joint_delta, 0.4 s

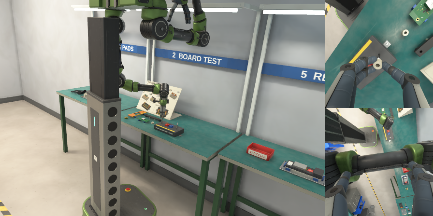R joints -2 77 129 -1 113 1, 266 -213 1620, 0 0 -100, 100 0 0, 126, tips 0 -75 146, 12 74 147, -12 74 147. L joints -37 -3 91 -37 -87 -91, 408 54 911, -3 -3 -100, 63 77 -5, 9, tips 0 14 144, 12 -13 146, -12 -12 146. Torso joints 823. Base. Camera -719 -1320 1572, 60 73 -32, 79 -61 6

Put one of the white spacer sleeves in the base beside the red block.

L500501490500507506491t500493497i500507498m500506498 B500500500
